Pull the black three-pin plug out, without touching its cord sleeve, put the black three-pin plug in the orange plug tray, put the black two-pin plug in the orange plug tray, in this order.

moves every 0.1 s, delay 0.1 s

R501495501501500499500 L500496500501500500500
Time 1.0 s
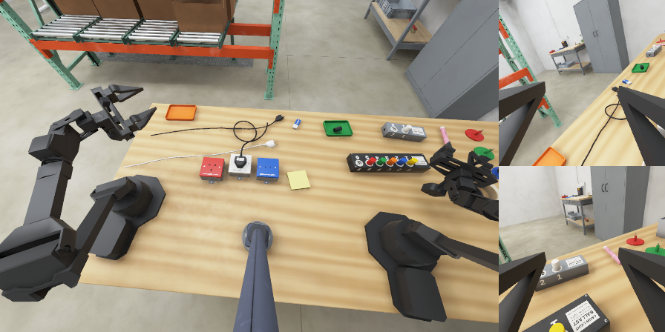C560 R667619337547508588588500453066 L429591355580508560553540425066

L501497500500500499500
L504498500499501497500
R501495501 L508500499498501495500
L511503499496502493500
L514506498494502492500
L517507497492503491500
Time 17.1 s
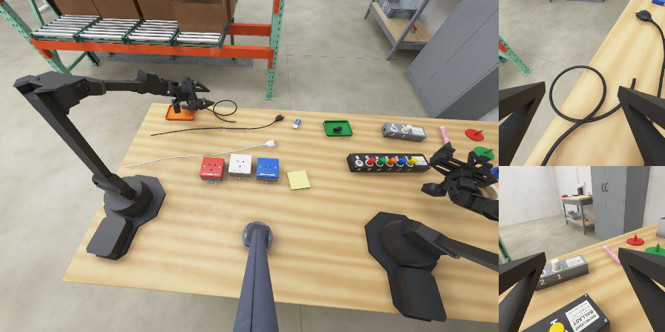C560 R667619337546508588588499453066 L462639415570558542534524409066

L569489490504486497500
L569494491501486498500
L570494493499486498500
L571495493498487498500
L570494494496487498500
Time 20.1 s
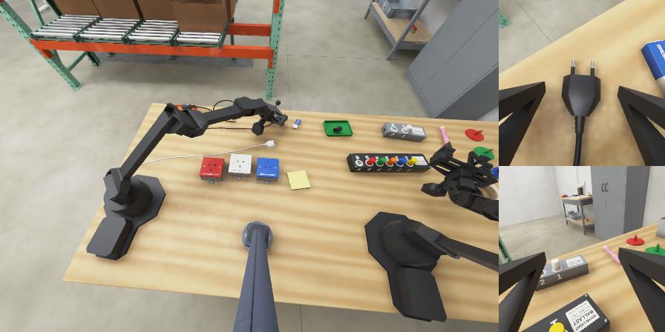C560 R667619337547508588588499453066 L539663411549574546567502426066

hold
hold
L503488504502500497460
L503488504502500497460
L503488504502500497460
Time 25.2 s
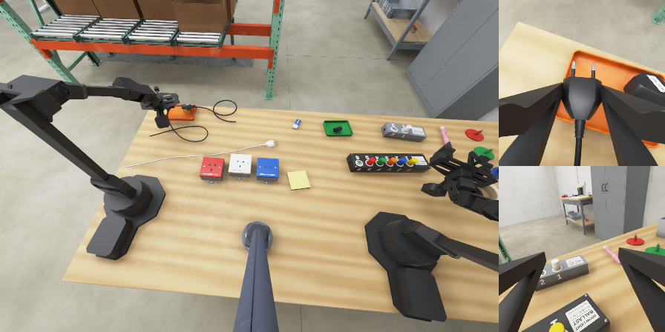C560 R667619337547508588588499453066 L406649418491579561599499516034

L504501510501502501500
L508508515501503502500
L510515517501504502500
L511519516
L509518513502504501500
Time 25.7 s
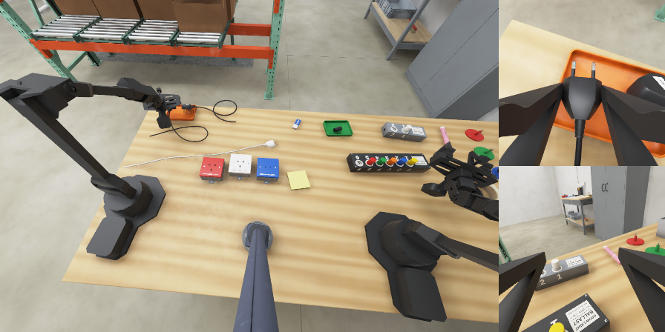C560 R667619337547508588588499453066 L407653420490580560599501515034

L507515511
L505510509
L505507508
L504503507
L504501506
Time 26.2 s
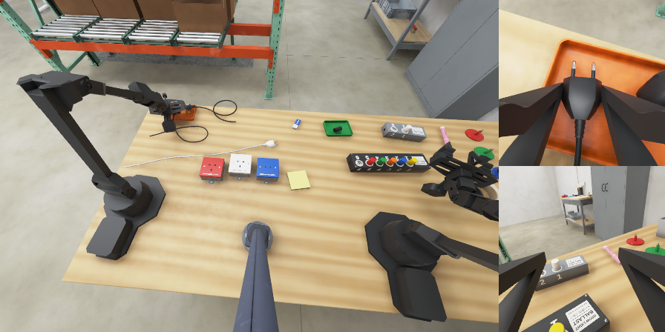C560 R667619337547508588588499453066 L408661422491579560599502513034

hold
hold
hold
hold
L503499503501501500512
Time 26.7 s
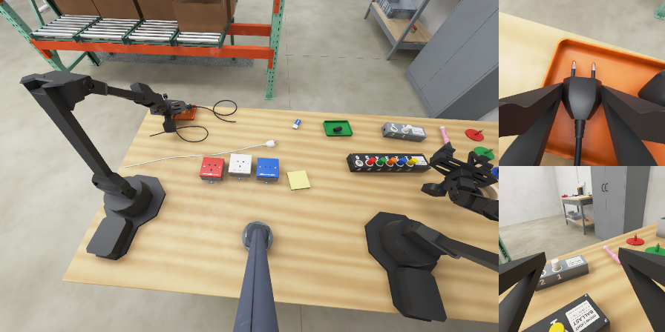C560 R667619337547508588588499453066 L408662423491579561599502512034

hold
hold
hold
hold
hold
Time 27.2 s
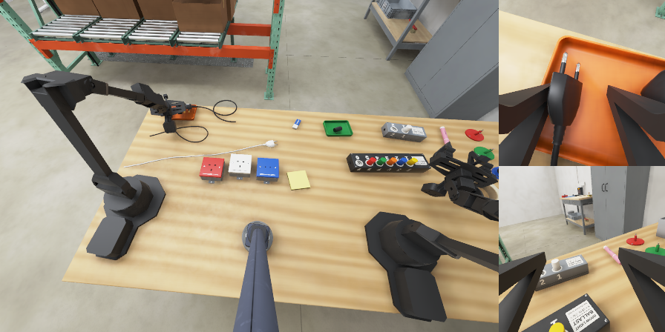C560 R667619337547508588588499453066 L408663423491579561599502512046

L507495503501500499495
L510493503
L511488504
L511482504
L510473503
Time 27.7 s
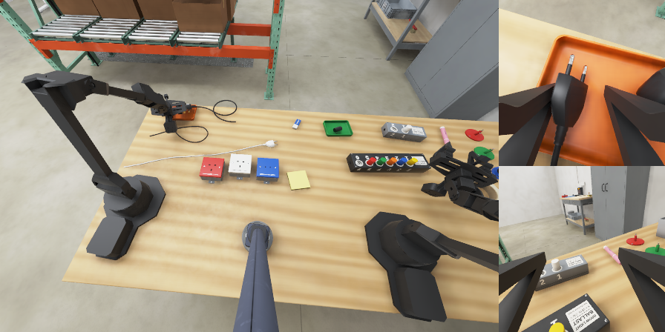C560 R667619337547508588588499453066 L409663423491579560599502513041

L508463503
L507451502
L506444500
L506437495
L507433489
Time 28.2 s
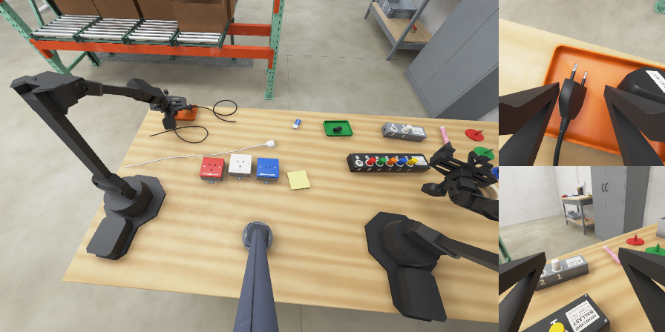C560 R667619337547508588588499453066 L411655421490580559599504511041

L507431484
L507433480
L506440482
L505450485
L504463492
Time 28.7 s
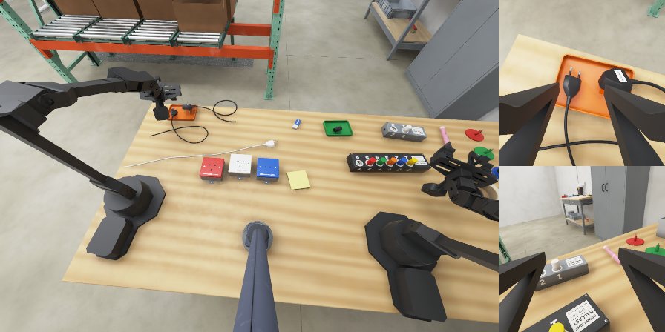C560 R667619337547508588588499453066 L413634414490580559599503512041

L503474497
hold
hold
hold
hold
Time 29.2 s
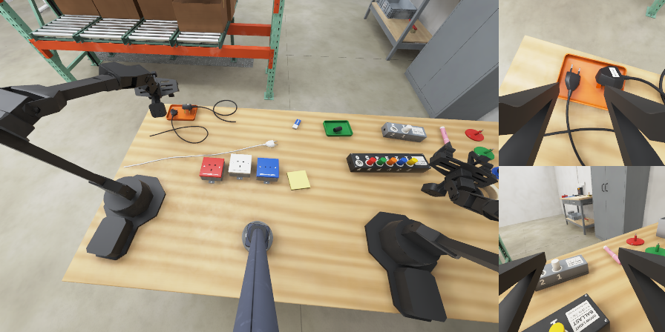C560 R667619337547508588588499453066 L413629411490580559599503512041

hold
hold
hold
hold
hold
